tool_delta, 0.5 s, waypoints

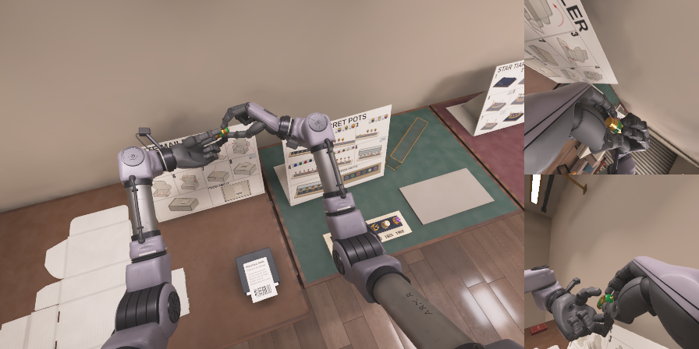R -91 501 427, -89 41 -19, -44 -67 60, 11, tips 15 34 124, 22 61 125, 5 59 125, -12 43 56, -28 40 51. L -116 510 420, 88 -39 27, -23 -84 -48, 29, tips 15 -25 125, 22 -69 125, 5 -69 125, -11 -40 66, -27 -37 59. Base. Head -17 60. Camera 877, 0 87 50, 100 0 0

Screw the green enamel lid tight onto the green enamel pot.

R500501498498503439489t503517494i499491497m500493497r500500500l500500500 L501500500501497455500t500500500i500500500m500500500r500500500l500500500 B500500500
